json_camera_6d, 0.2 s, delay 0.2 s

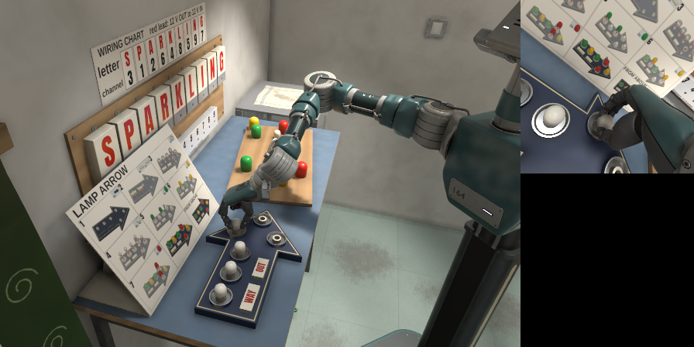R -64 137 1056, -4 85 53, -98 -14 16, 17, tips 16 31 124, 25 62 125, 7 66 126, -10 42 56, -22 42 51. Base. Camera 758, 3 -83 -55
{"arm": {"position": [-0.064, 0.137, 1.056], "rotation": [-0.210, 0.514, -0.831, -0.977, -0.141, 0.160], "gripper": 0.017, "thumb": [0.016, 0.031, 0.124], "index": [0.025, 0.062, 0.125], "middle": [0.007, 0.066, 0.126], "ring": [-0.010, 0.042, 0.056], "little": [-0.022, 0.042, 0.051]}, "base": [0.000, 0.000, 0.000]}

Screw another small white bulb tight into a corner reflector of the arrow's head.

{"arm": {"position": [-0.065, 0.137, 1.057], "rotation": [-0.899, 0.211, -0.384, -0.437, -0.504, 0.745], "gripper": 0.002, "thumb": [0.019, 0.058, 0.114], "index": [0.022, 0.048, 0.120], "middle": [0.005, 0.049, 0.119], "ring": [-0.010, 0.043, 0.056], "little": [-0.021, 0.041, 0.052]}, "base": [0.000, 0.000, 0.000]}
